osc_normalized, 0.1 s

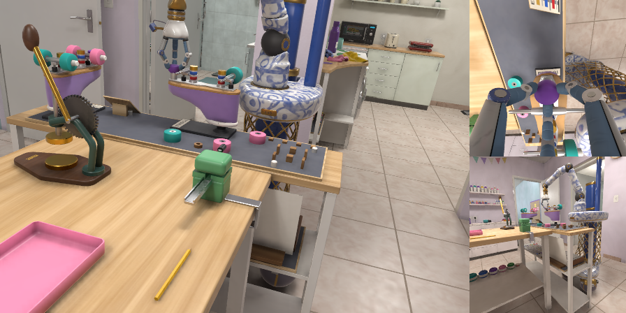R 334 -300 1011, 0 0 -100, -82 58 0, 33, tips 0 -26 147, 21 12 146, -21 12 147. Base. Camera 1567 248 1246, -90 -22 -39, -27 96 10

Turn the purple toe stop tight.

[0.002, -0.003, 0.005, 0.000, 0.000, 0.000, 0.58, 0.000, -0.096, 0.034, 0.086, 0.049, 0.042, -0.093, 0.094, 0.053, 0.000, 0.000, 0.000]
